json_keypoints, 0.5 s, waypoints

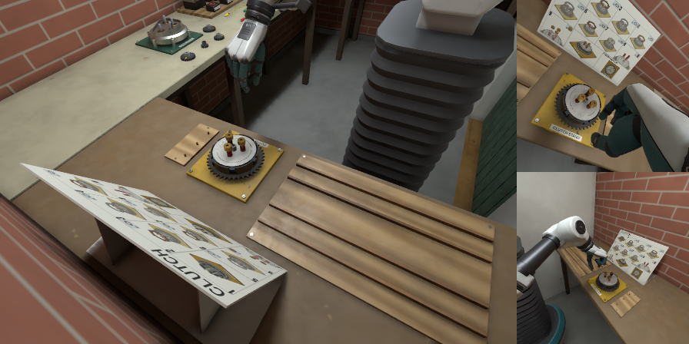R 421 -369 189, 0 -1 -100, 99 -10 0, 12, tips 14 27 124, 15 66 125, 7 43 74, -10 40 66, -22 39 60. Base. Camera 917 -18 558, -53 -38 -76, -52 85 -6
{"arm": {"points": [420.5, -367.7, 309.2, 404.9, -367.0, 189.1, 437.1, -370.2, 189.2], "thumb": [14.4, 27.4, 124.3], "index": [15.1, 66.2, 125.4], "middle": [6.6, 43.4, 74.0], "ring": [-10.2, 40.3, 65.7], "little": [-21.8, 38.7, 59.8]}, "base": [0.0, 0.0, 0.000]}

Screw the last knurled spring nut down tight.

{"arm": {"points": [417.1, -367.2, 311.0, 401.1, -365.9, 191.0, 433.9, -368.2, 191.1], "thumb": [14.5, 27.4, 124.2], "index": [14.9, 66.0, 125.4], "middle": [6.5, 43.5, 74.2], "ring": [-10.3, 40.4, 65.7], "little": [-21.5, 38.7, 59.9]}, "base": [0.0, -0.1, 0.000]}
